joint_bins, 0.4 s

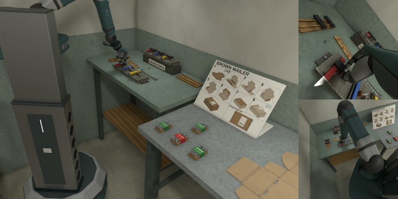R joints 42 57 108 -22 -2, 473 -359 915, -2 -2 -100, 76 -65 0, 9, tips 16 29 124, 15 61 125, 6 45 62. Torso joints 820. Base. Camera -1150 -571 1536, 87 0 -50, 3 -100 4

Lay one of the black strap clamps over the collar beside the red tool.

128 128 128 128 128 33 126 113 131 126 141 132 128 128 128 128 128 128 128
